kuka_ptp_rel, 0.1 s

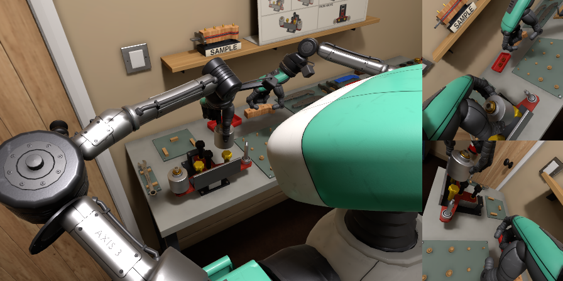R joints 113 59 -90 92 114 -68 -27, 552 -209 170, 1 0 -100, 52 86 1, 25, tips 17 19 106, 17 74 108, 6 44 74, -10 40 66, -21 38 58. L joints 133 31 -100 109 89 -68 60, 476 -15 213, 0 0 -100, -93 37 0, 45, tips 15 -15 124, 23 -75 126, 6 -75 125, -10 -43 56, -22 -42 51. Torso joints 218. Base. Camera -24 263 627, 71 -34 -62, -46 -88 -5

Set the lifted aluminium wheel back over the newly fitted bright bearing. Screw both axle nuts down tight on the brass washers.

R: PTP_REL {A1 0.08, A2 0.00, A3 0.03, A4 0.02, A5 0.00, A6 -0.06, A7 0.05}
R: GRIP(25.1)
R: SET_little({little_x -0.7, little_y 0.7, little_z 1.4})
L: PTP_REL {A1 0.44, A2 -2.83, A3 -0.40, A4 -1.86, A5 0.38, A6 0.43, A7 0.96}
L: GRIP(30.2)
